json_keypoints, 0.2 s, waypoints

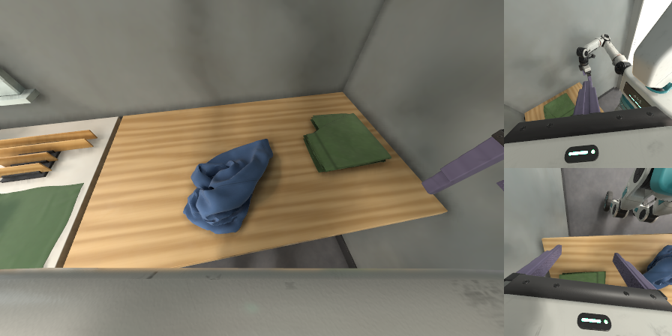R 288 -388 1063, 0 0 -100, 0 100 0, 128. L 389 2 1455, -28 -83 -49, -95 32 0, 0. Base. Head 0 55. Camera 142 0 1322, 57 0 -82, 0 -100 0
{"right": {"points": [287.5, -388.3, 1182.7, 287.6, -462.1, 1062.6, 287.6, -314.1, 1062.8]}, "left": {"points": [421.9, 101.1, 1514.3, 379.3, 5.1, 1455.3, 398.3, -1.2, 1455.3]}, "base": [0.0, 0.0, 0.000], "head": [0.002, 0.959]}

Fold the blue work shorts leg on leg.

{"right": {"points": [287.5, -388.0, 1182.9, 287.5, -462.0, 1062.8, 287.4, -314.0, 1062.9]}, "left": {"points": [421.7, 101.1, 1514.4, 379.3, 5.1, 1455.4, 398.2, -1.2, 1455.4]}, "base": [0.0, 0.0, -0.110], "head": [0.002, 0.957]}
